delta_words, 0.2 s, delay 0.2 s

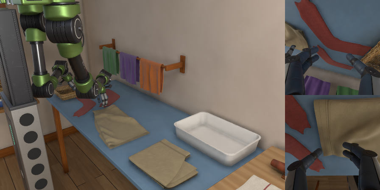R -310 723 1642, -3 100 4, 60 5 -80, 52, tips 0 -35 145, 12 34 147, -12 34 147. L -522 670 1785, 44 89 12, -59 18 79, 70, tips 0 44 145, 12 -43 147, -12 -43 147. Base. Camera 811, -1 38 93, 100 3 0

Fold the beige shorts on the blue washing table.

R down 6 away 8 tipnear 1 tipright 1 open 6t500497500i500503500m500503500 L right 1 open 1t500500500i500500500m500500500 B500500500
